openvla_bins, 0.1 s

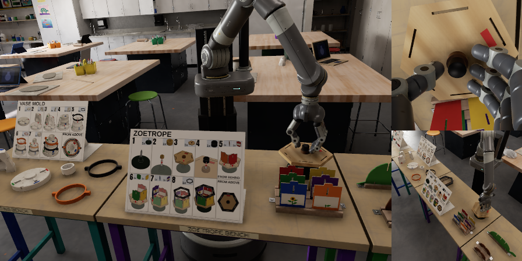R 443 54 1157, 7 91 40, 88 14 -46, 37, tips 0 -31 176, 30 29 178, 0 29 178, -30 29 178. Base. Camera 673, -7 -91 -40

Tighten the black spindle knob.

128 128 128 125 87 110 63 128 128 128 128 128 128 128 128 128 128 128 128 128 128 128
